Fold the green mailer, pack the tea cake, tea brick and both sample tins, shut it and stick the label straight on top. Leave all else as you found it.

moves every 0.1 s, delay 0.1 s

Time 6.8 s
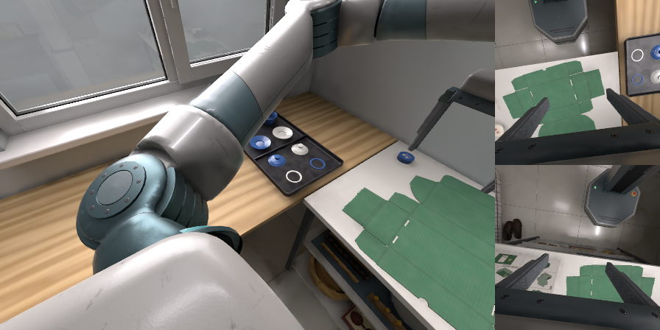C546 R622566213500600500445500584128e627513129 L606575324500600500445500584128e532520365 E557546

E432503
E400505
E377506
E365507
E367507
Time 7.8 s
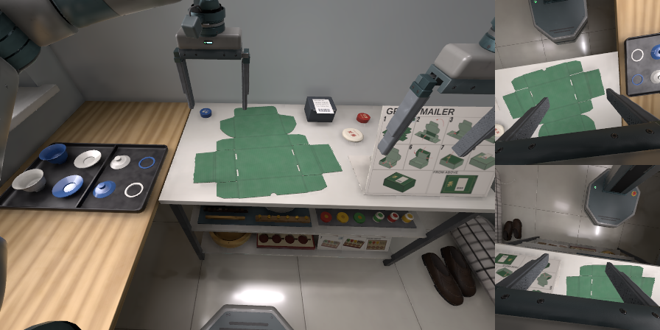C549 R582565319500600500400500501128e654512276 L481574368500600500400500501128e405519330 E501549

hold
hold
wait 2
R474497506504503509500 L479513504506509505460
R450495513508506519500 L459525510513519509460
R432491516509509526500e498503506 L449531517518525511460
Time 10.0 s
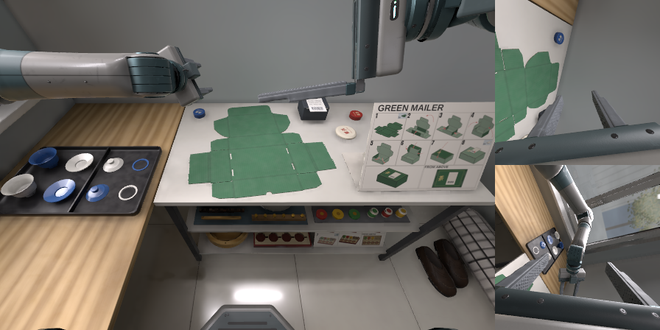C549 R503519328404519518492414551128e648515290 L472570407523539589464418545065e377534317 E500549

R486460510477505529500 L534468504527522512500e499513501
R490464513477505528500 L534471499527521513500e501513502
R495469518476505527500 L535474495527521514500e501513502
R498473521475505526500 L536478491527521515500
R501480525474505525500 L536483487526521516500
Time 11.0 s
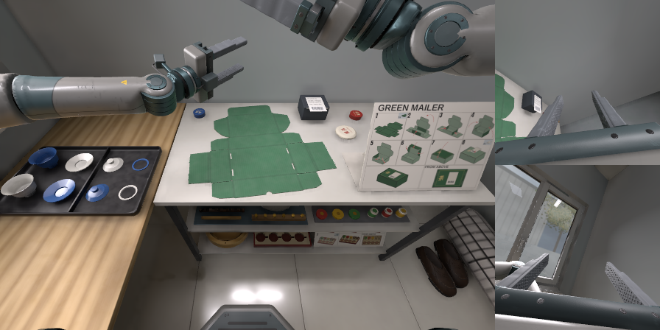C549 R500499348416466543548491587128e639517302 L503555401572495570518405475065e378546318 E500549

R511519539471507521500e486517521 L528521475523519521500
R511526539471508520500e486517521 L526527475522519522500
R511534539471508519500e484520521 L523534476522518523500
R511541538470509518500e485521520 L519540478521518523500
R511549536470510517500e484522520 L514547479520518524500
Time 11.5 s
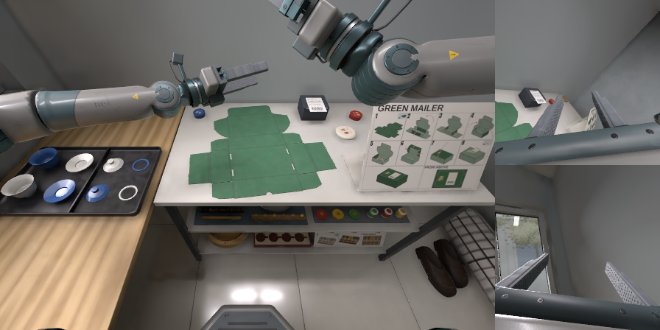C549 R505510366433467566551544574128e633525311 L515566391589502545534429438065e381557319 E500549

R511555533470510517500e485522519 L510552481519518525500
R511562529469511516500 L504557483518518526500
R511568525469512515500 L499561485517518527500
R509573519469512513500 L492565488515518528500
R508577514470512511500e484526516 L487568491514517529500
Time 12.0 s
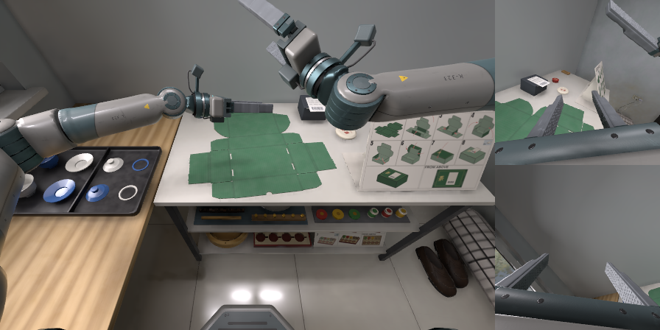C549 R510536380451489586544582536128e626536318 L517591383593528524534464413065e384568320 E500549

R508579508470512510500e484525514 L480570494513517530500
R507579502471512508500e484526513 L473570497512516531500
R506579495472512507500e483527513 L465569500510516532500
R505578490472512506500e482527512 L462568502508514531500
R505578484473512505500e484528510 L471564502505510522500
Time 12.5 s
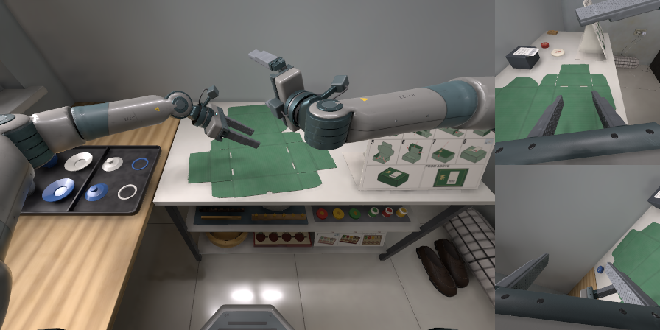C549 R513570382466523591533594489128e619547324 L507621382576564511519494402065e389564324 E500549

R504578478473511504500e483530508 L484558500
R503575473474511503500e482527508 L495538499
R503574468474511501500
R503571463474511500500
R502568459474510500500
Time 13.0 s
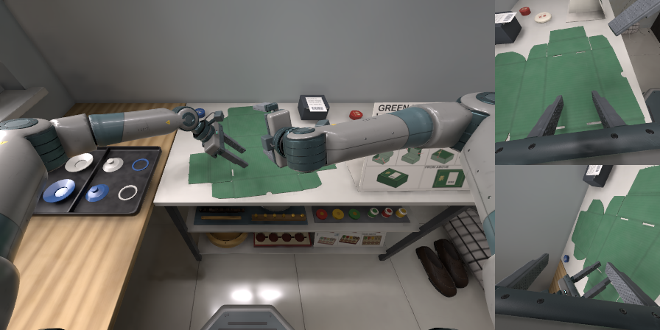C549 R515604372479556580523582448128e612560327 L501640382567574508513499401065e392569324 E500549

R502566454475510499500
R502563450475510498500e483529502
R502560446475509497500e482528501
R502557446477508497500e484529499
R502556461484506497500
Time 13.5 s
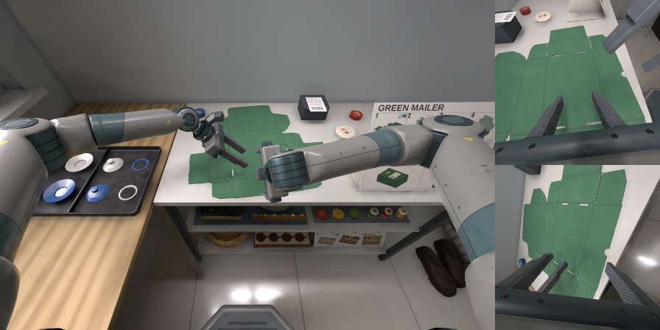C549 R515634351490583556514556419128e604574328 L501641383566574509513500401065e392569324 E500549

R501552479
R501536493497501499500
R501518498
hold
hold
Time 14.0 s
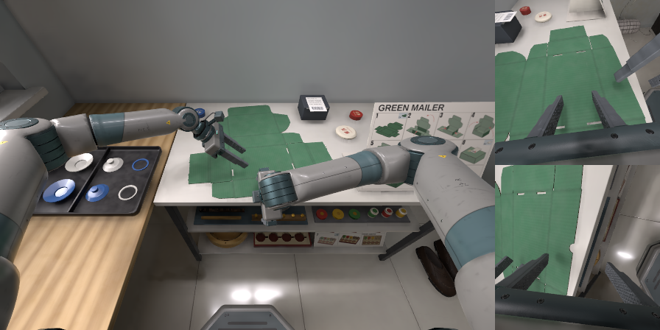C549 R516650344494588547512547413128e603583326 L501640383566574509513500401065e392569324 E500549

hold
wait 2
R500498499
L501498498
hold
hold
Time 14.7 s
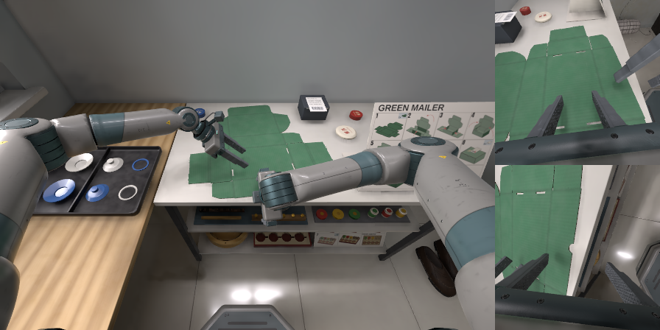C549 R516650344494588547512547413128e603582326 L501640382566574509513500401065e392569324 E500549

hold
R500512499 L500499499
R500524499
R500526499 L500500499
R500518498
R501509490 L500500499
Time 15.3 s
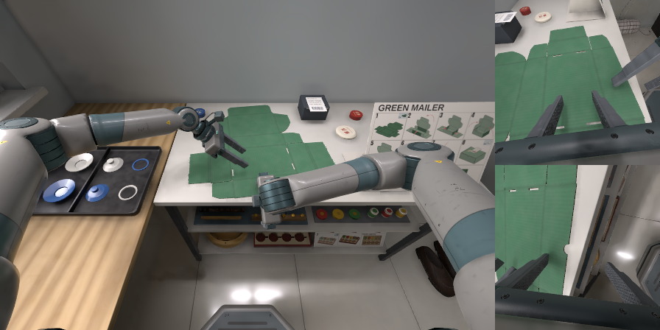C549 R516657344494588547512547412128e602587324 L501640382566574509513500401065e392569324 E500549

R501505481
R501504473 L500500499
R500504470
R500504469e496508498 L500500499
R500504469e495507499
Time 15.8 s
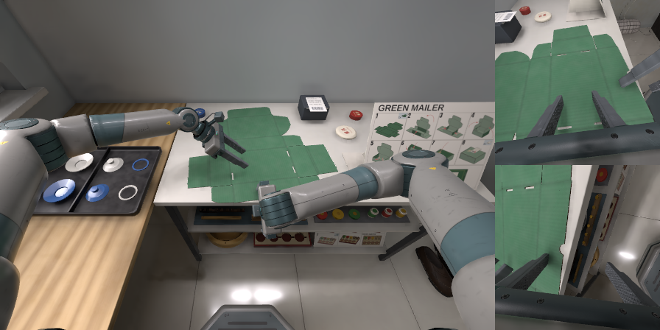C549 R516658337494587549511549414128e601591323 L501641382567574509513500401065e392569324 E500549

R500504469 L500500499
R501502470 L501501499
R501494478 L501510499
R501485490 L501518499
R499482510501500500500 L500522499
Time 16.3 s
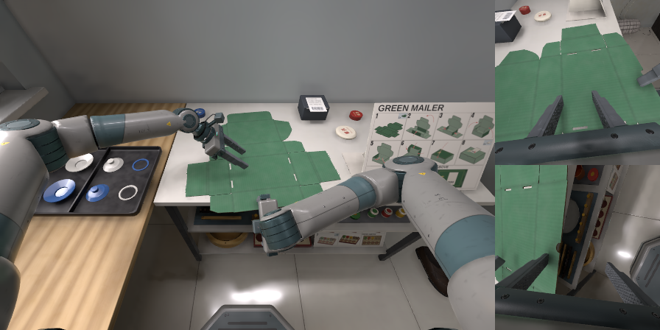C549 R516657326494587548512549413128e599594323 L501643383566574509513500401065e393571324 E500549

R498485527505500501500 L500520499
R497490538508500501500 L500512499
R497492539509500501500 L500506499
R498494528507500501500e503490503 L500505498500500501500
hold
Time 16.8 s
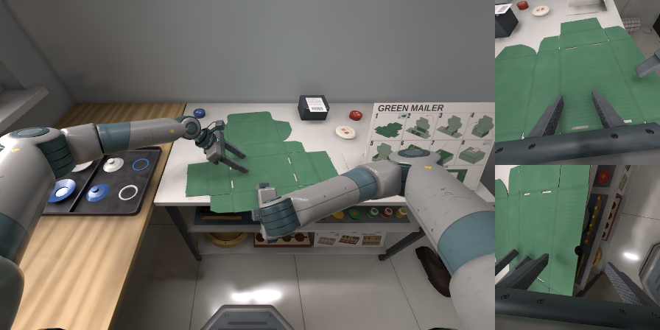C549 R515652339493583555511556418128e600589325 L501648383567574509513500401064e394574324 E500549

hold
hold
hold
R500499498500500500460
R500498496500500500460
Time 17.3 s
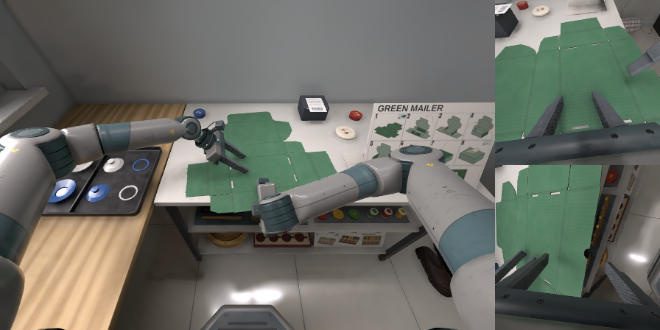C549 R515652341493582557511557419110e600588325 L501648383567574509513500401064e394574324 E500549

R500498496500500500460
R500498498500500500460
R500494500500500500460
R500487502499500500487
R500479506493500499500
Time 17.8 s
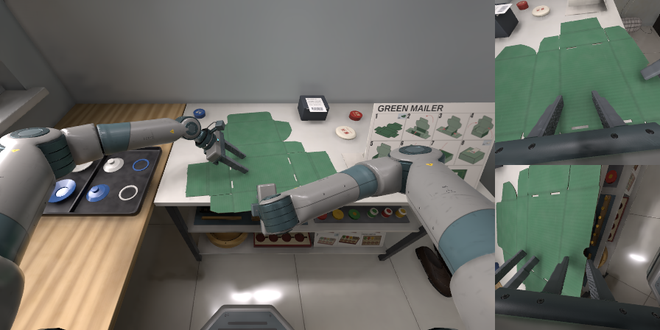C549 R514650340493582557511557419036e600587325 L501648383567574509513500401064e394574324 E500549

R499473510487500498500
R498470516480500497500
R497470521476500497500
R496472527474500497500
R495477531473501497500
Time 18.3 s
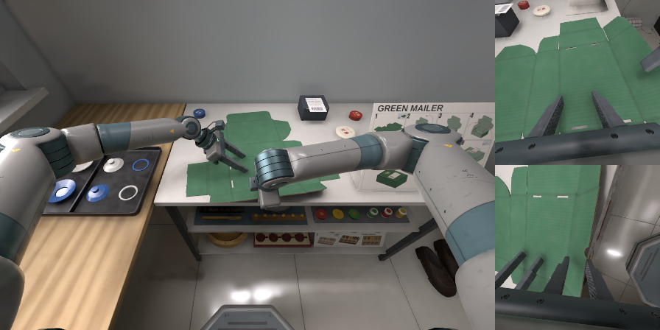C549 R514639346497596529513530405037e600573330 L501648384567574510514500401064e394574324 E500549

R494486533475501498500
R495496530479501498500
R497508514486500499500
R500516498493500500500
R501516492
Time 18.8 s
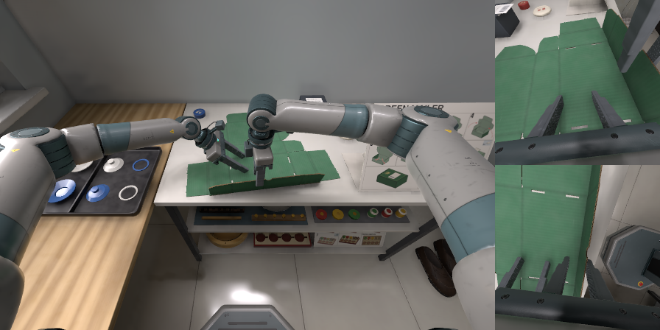C549 R513638355500600500513500401036e595569333 L501648383567574510514500401064e394574324 E500549

hold
hold
hold
hold
R500500500500500500464 L497482498499499501536
L492461500497496501500
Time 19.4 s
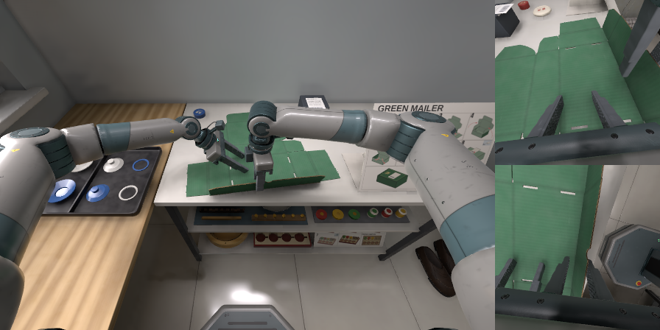C549 R513641353500600500513500401036e595571333 L501648383567574510514500401064e393574324 E500549

L484452507494490500500
R499498498 L477460509491486499500
R494498499500501500500 L473471512490483499500
R486499501500503500500 L472476513490482498500
R474502501499504500500 L472480514490482499500
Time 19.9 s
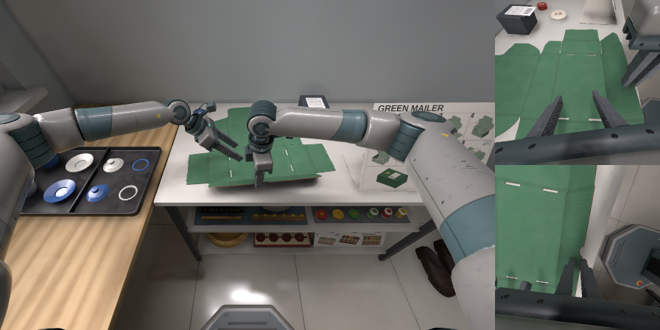C549 R511640354500600501512501401012e593570333 L493632387565575513531490406097e386563322 E500549

R466504501499506500500 L473482514490482499500
R460505501498506500500 L474484513490483499500
R460505501498506500500e458502508 L475485512491484499500
R465505501498505500500e463502506 L475487512491484499500
R473503500498504500500 L476488511492485499500
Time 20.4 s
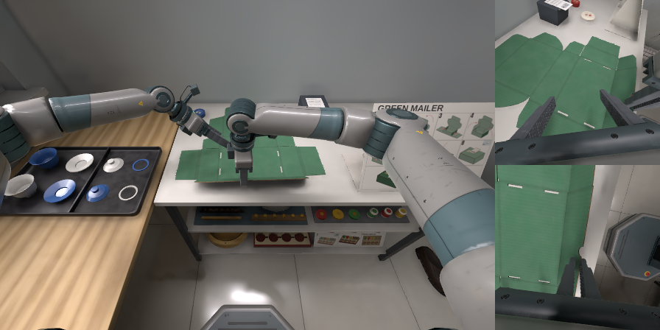C549 R497639355500600502503502400011e578570337 L481625393562576519554475420100e381557319 E500549

R485498499498502503500 L478489511492485499500
R496492498498501506500 L479490510492486499500
R502487497498500509500 L481491509493487499500e498489500
R505484497498500510500 L483491508493488500500e499490500
R507483497498500510500 L485492507494490500500e498492498
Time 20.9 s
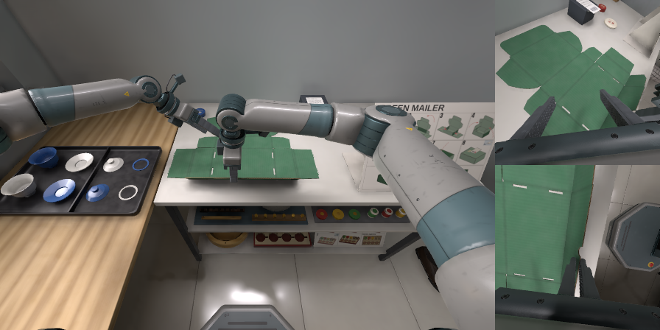C549 R492635356494600502500502400006e581569336 L471621397559577523569465437100e378551317 E500549

R506482497498500511500 L484493507494490500500
R507482497498500510500 L476501508493487499500
R507483498498500510500 L468511511491483499500
R505488499 L469526509493486499500
L480536505
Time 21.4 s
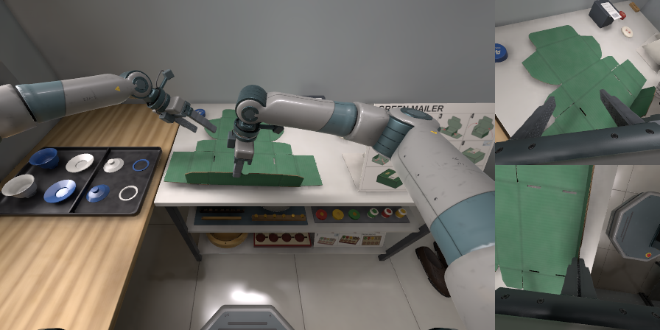C549 R495629355480598501501501400002e591570334 L461622402555579525580458456100e376552316 E500549

R501498499499501502500 L499531501
L517520499
L533509499
R501499498 L542507498
L546507499e528501520
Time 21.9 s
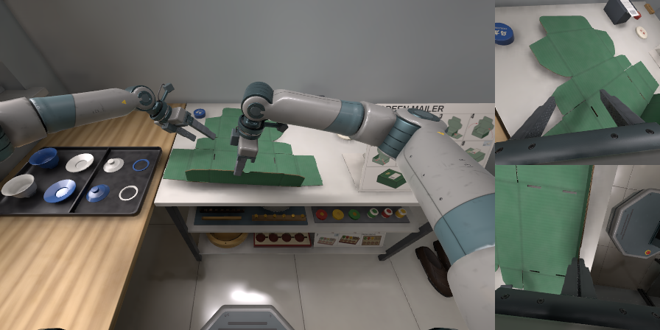C549 R495628355479598501501501400002e591570334 L464633403555580526581457460100e381557319 E500549

L547508499e531500521
L548507499
L545507499500501500500
R499502498499500500500 L531506498504507498500
R498506498499500499500 L513506496508513496500
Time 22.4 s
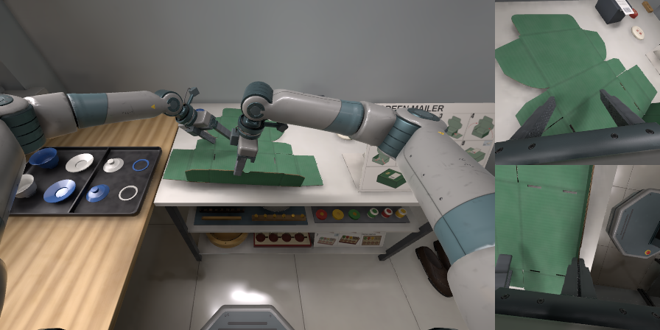C549 R495628355479598501500501400002e591570334 L484637403555580525581457459100e392557326 E500549

R496509499499500497500 L498506494513520493500
R495511499499501496500 L492507494517525492500
R495512499499501495500 L490509493520528491500
R495513499500500494500 L491510492522530490500
R496514499500500494500 L490510491523530490500
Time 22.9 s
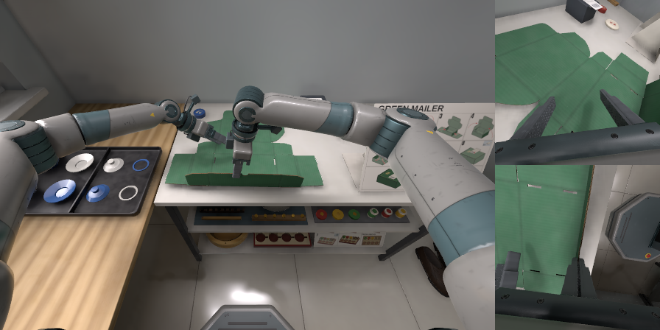C549 R493633355486599501500501400002e584570335 L483640400570568520557463427100e387575319 E500549

R496513499500500494500 L491511491523530489500
R499515498499500492500 L491511491523529490500
R498519498499500492500 L492512491523527490500
R498522498498500492500 L492511493521523492500
R497525498498500494500 L494510494517519493500
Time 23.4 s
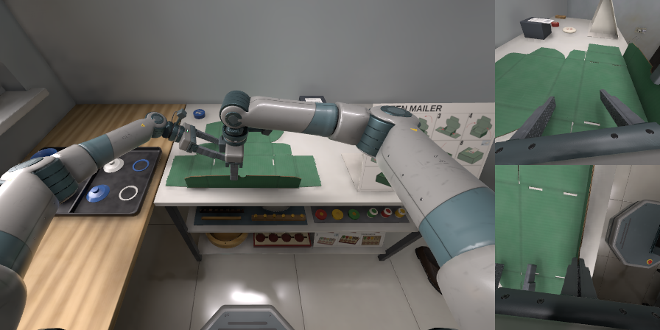C548 R492635356495600502500502400002e577569338 L479645398585552506515488402100e392592316 E500549

R497525498498500496500 L496507497511512496500
L498504499505506498500
hold
hold
hold
